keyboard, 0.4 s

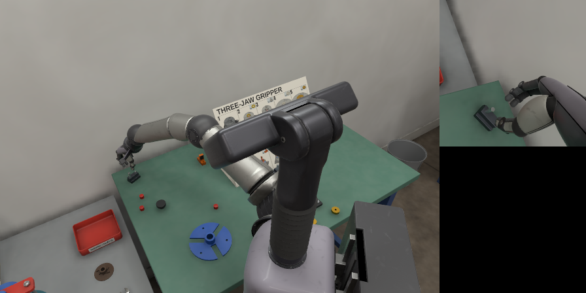R -384 792 859, 1 100 0, -81 0 58, 28, tips 12 19 105, 20 59 105, 5 60 105, -8 34 56. Base. Camera 1721, -3 64 77, 100 5 0

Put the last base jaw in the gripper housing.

> f2 w1 e1
